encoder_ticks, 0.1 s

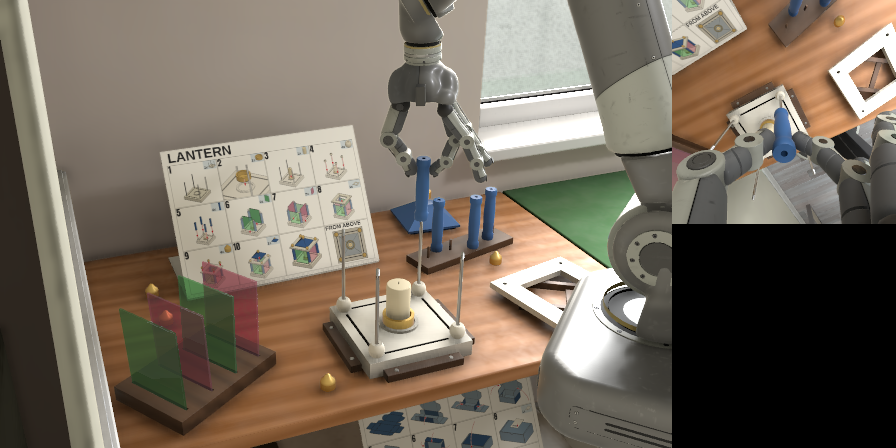R joints 4 18 -33 105 -12 73 101, 470 -272 283, -5 -1 -100, -95 -31 5, 17, tips 0 -22 176, 30 104 173, 0 18 178, -30 94 177. Torso joints 776. Base. Camera 22 922 793, 41 -80 -44, -89 -45 -1
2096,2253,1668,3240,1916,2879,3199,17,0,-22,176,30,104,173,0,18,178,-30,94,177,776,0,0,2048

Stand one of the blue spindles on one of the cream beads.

2098,2256,1668,3245,1922,2869,3200,1,0,-13,173,30,107,171,0,5,173,-30,94,177,775,0,0,2048
